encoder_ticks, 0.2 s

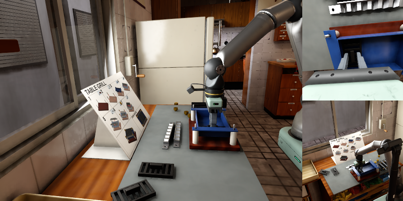R joints -1 16 18 114 -7 51 22, 464 122 83, 0 0 -100, 0 -100 0, 27. Torso joints 480. Base. Camera 568 865 410, 17 -94 -29, -98 -17 -5
2040,2235,2252,3341,1972,2629,2301,27,480,0,0,2048

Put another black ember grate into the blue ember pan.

2044,2209,2255,3315,1985,2679,2290,27,480,0,0,2048
